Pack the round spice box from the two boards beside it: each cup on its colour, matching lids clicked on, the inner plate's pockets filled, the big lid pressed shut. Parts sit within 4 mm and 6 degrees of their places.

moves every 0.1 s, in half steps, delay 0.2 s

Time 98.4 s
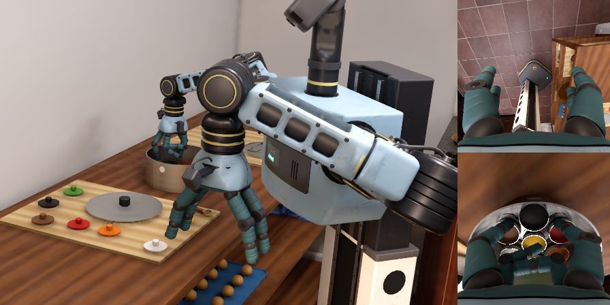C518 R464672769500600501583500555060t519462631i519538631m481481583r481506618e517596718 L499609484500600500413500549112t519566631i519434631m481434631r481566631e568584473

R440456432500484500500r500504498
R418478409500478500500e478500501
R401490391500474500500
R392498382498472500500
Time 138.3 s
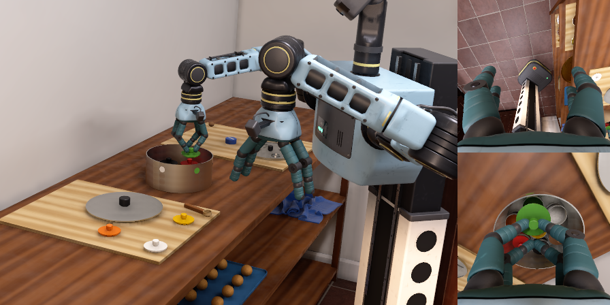C518 R477660751500600500409500459009t519487630i519513630m481505627r481495627e547594779 L522609548500600500417500556112t519566631i519434631m481434631r481566631e591584532

Ri501475487m500484491
Ri501475487
R502506500502500502500i501475487
R500520498509500505500i501475487
R502538498515500506500i501475487
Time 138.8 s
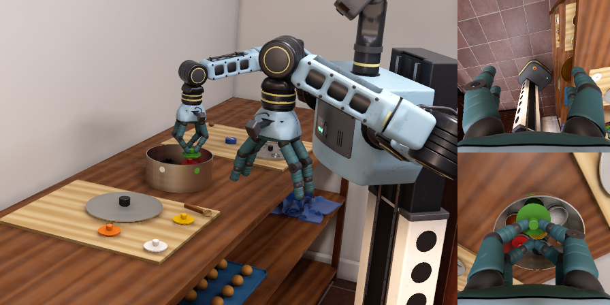C518 R477661751500600500409500458009t519487630i519513630m481506628r481495627e547594779 L522609548500600500417500556112t519566631i519434631m481434631r481566631e591584532

R501554496520500509500i501475487
R503560495517500508500i501475487r500517491
R503554495i501475487
R504540499i502475487
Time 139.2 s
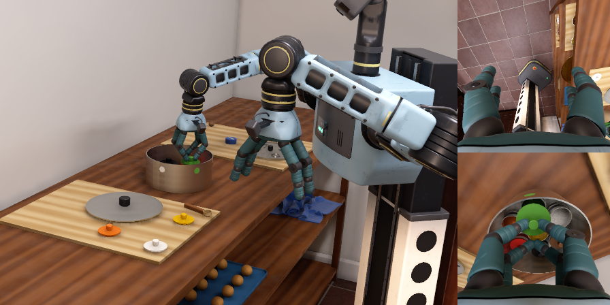C518 R477668750496600509409500458009t519487630i519513630m481506628r481495627e546594779 L522609548500600500417500556112t519566631i519434631m481434631r481566631e591584532

R504528499t499515494i502475487
R504518499i502475487
R503510495i502475487
R503506495496500499500i502476487r500516490
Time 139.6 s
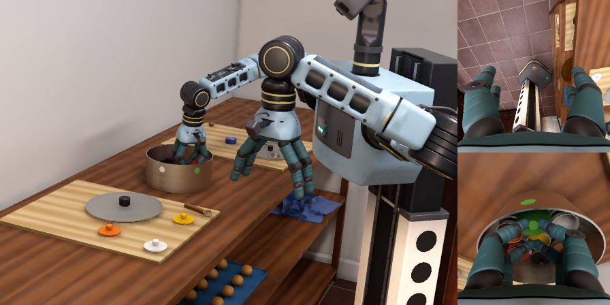C518 R477675750495599512409500458009t519487630i519513630m481506628r481495628e543595779 L522609548500600500417500556112t519566631i519434631m481434631r481566631e591584532

R502504498489500496500t500514494i502476488m500485492r500516491
R500506502483500492500i502477488r500515491
R501508506481500493500i502477488
R499512506483500492500i502477489
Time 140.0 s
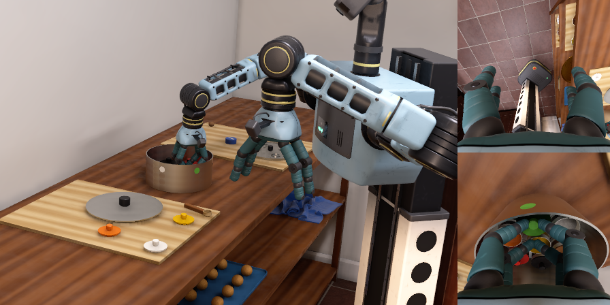C518 R477676749496600509409500458009t519487630i519513630m481506628r481495628e543595779 L522609548500600500417500556112t519566631i519434631m481434631r481566631e591584532

R501516504i502477489r500515492
R500516502i502477489
Ri501478489
Ri501477488
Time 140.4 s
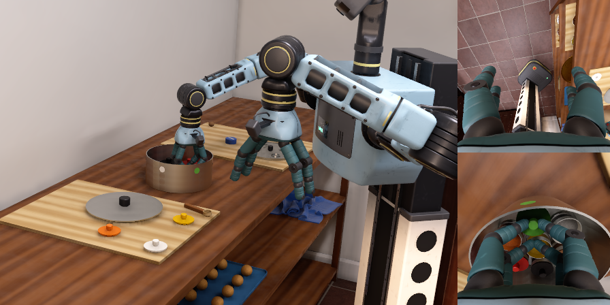C518 R477677750500600499409500458009t519487630i519513630m481506628r481495628e543595779 L522609548500600500417500556112t519566631i519434631m481434631r481566631e591584532

Ri501477488
Ri501477488r500516491
Rt500515494i501476488m500484491
R502512502t500512495i501482491m500488493r500513493
R502506502t500504499i500494498m500496498r500504498
R502500502t500499500i500501500m500501500r500499500
Rt500496500i500503500m500503500r500497500
R502494502t500495500i500505500m500505500r500495500
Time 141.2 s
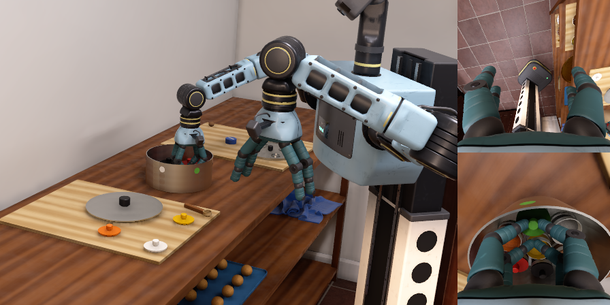C518 R477678750501600499409500458010t519487630i519513630m481506628r481495628e542595779 L522610547500600500417500556112t519566631i519434631m481434631r481566631e591584532

R502474502t500491501i500510501m500511502r500488502
R502450500i500510501m500512502r500487502
R501424492t500496501i500505501m500510502r500489502
R499412480500502500500m500507501r500493501
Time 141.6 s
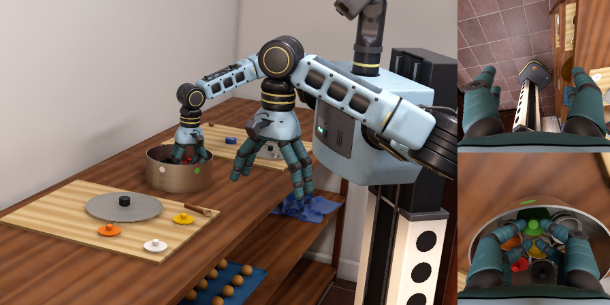C518 R477677750501600499409500458021t519481630i519518630m481512628r481489629e543595779 L522609548500600500417500556112t519566631i519434631m481434631r481566631e591584532

R497426450500504500500m500504501r500496501
R490448421500506500500
R487474385500508500500
R484490361500508500500
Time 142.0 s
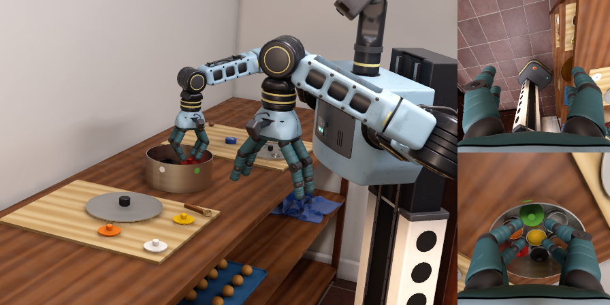C518 R477663747500600499409500459030t519477631i519523631m481522630r481478631e545594779 L522609548500600500417500556112t519566631i519434631m481434631r481566631e591584532

R484506347500510500500
R483516341500510500500
R483524341498510500500e385538434
R483526341498510500500e387538419
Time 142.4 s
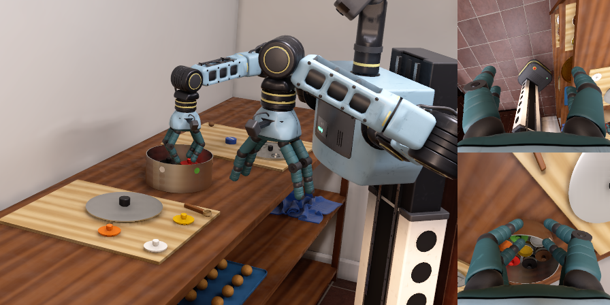C518 R474661725500600500407500463030t519477631i519523631m481522631r481477631e532599775 L522609548500600500417500556112t519566631i519434631m481434631r481566631e591584532

R483528341498510500500
R483528341498510500500
R483528341498510502500
R483530341498510502500
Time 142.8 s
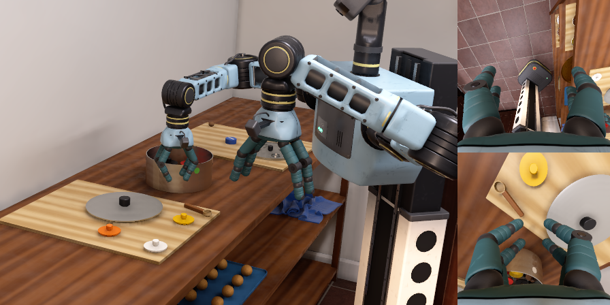C518 R471665698501600500405501469030t519477631i519523631m481523631r481477631e512606762 L522609548500600500417500556112t519566631i519434631m481434631r481566631e591584532

R483530341498510502500
R483530343498510502500e445524358
R484528351498510502500e459518360
R486526363498508502500e472510367
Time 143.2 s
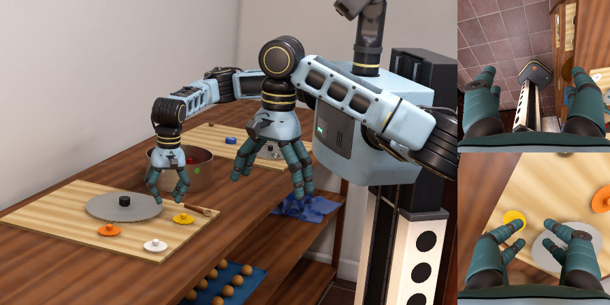C518 R467670671501600500403501475030t519477631i519523631m481523631r481477631e497612741 L522609547500600500417500556112t519566631i519434631m481434631r481566631e591584532

R488520391498508502500e486510391
R490514421
R494508456
hold
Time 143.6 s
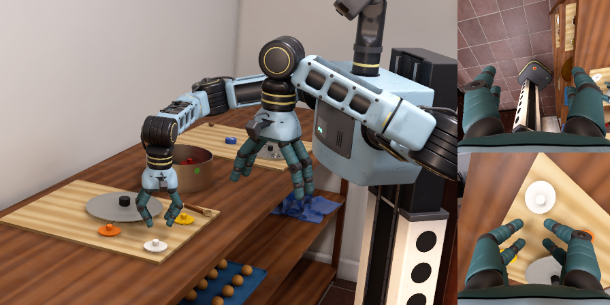C518 R465675647502600501402502481030t519477631i519523631m481523631r481477631e492615718 L522610547500600500417500556112t519566631i519434631m481434631r481566631e591584532

hold
R500500502498500502500
hold
hold
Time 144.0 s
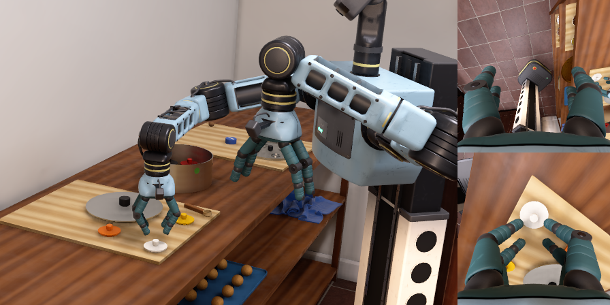C518 R464676641501600500402501482030t519477631i519523631m481523631r481477631e492615712 L522609547500600500417500556112t519566631i519434631m481434631r481566631e591584532

R501514504
R499528506
R499538506
R499536504
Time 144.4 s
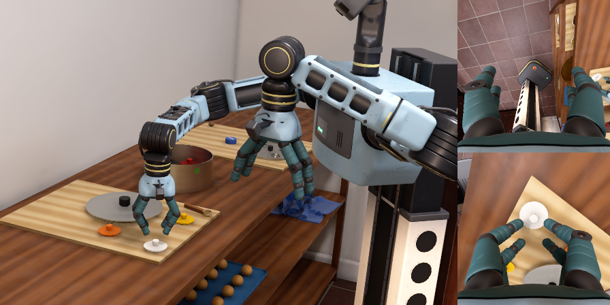C518 R464676641500600500402500482030t519477631i519523631m481523631r481477631e492616712 L522610547500600500417500556112t519566631i519434631m481434631r481566631e591584532

R501524504
hold
R502502502
hold
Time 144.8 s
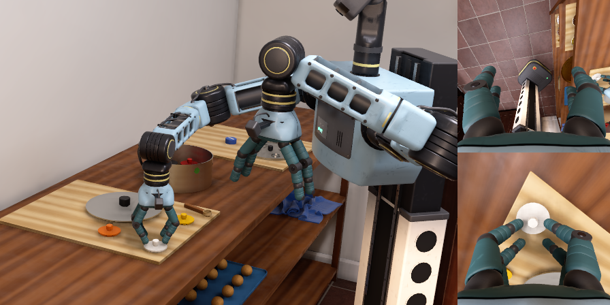C518 R463683641500600500402500482030t519477631i519523631m481523631r481477631e492618712 L522610547500600500417500556112t519566631i519434631m481434631r481566631e591584532

hold
hold
hold
R501500504
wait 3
Rt500512500i500489500m500489500r500511500
Rt500509498i500487497m500488497r500512497
Rt500517493i500474489m500475489r500525489
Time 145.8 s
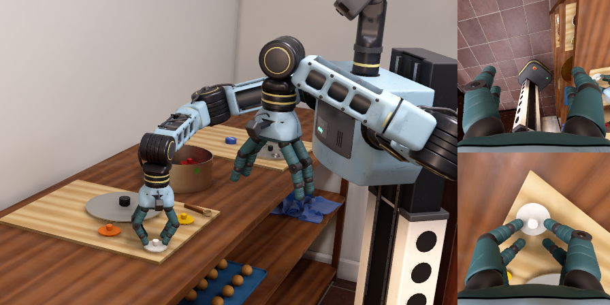C518 R463683641500600500402500482030t519477631i519523631m481522631r481478631e493619712 L522609547500600500417500556112t519566631i519434631m481434631r481566631e591584532

Rt500523488i500466480m500467481r500533480
Rt500521490i500470483m500474485r500526485
R503498504i500471484m500479488r500521488
Rt500519491
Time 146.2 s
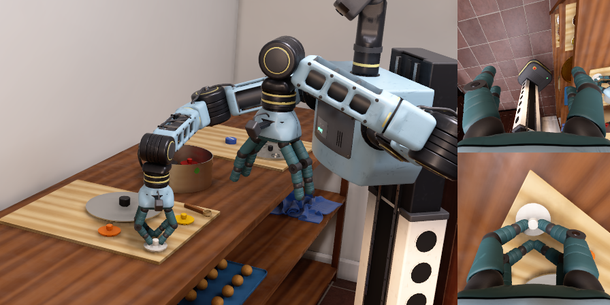C518 R463683641500600500402500482009t519487629i519512629m481505626r481495626e493619712 L522610547500600500417500556112t519566631i519434631m481434631r481566631e591584532

R501496504i500471483
R501488510
R501472522500504502500
R503462548500508500500
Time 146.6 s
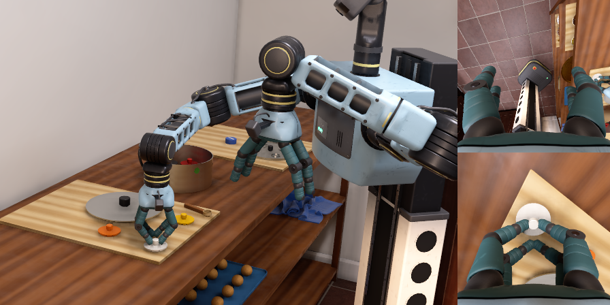C518 R463683642500600500402500482009t519487629i519513630m481505627r481495627e493619712 L522609547500600500417500556112t519566631i519434631m481434631r481566631e591584532

R502460583500514500500
R503462615500520500500
R504464637500524500500e524476624
R504464649500524498500e535472626
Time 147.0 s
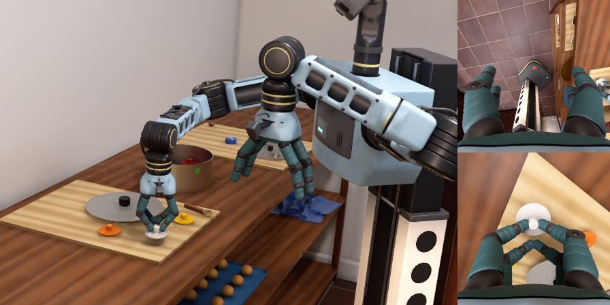C518 R464677650499600500401499487009t519487629i519513630m481505627r481495627e492617720 L522610547500600500417500556112t519566631i519434631m481434631r481566631e591584532

R504466655502526498500e547470625
R505466657502526498500e558470621
R507466657502526498500
R505466657502526498500
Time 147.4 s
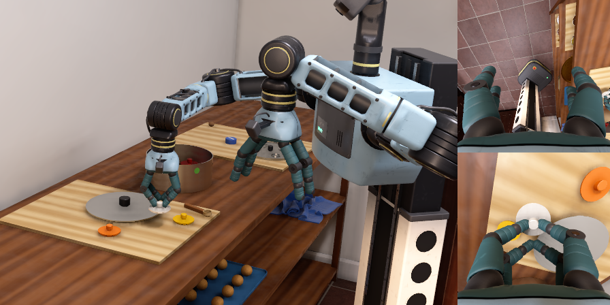C518 R464671675499600499400499502009t519487629i519513630m481505627r481495627e498612741 L522609547500600500417500556112t519566631i519434631m481434631r481566631e591584532

R506466655502526498500
R504466655502526498500
R504466655502526498500
R505468657502526498500
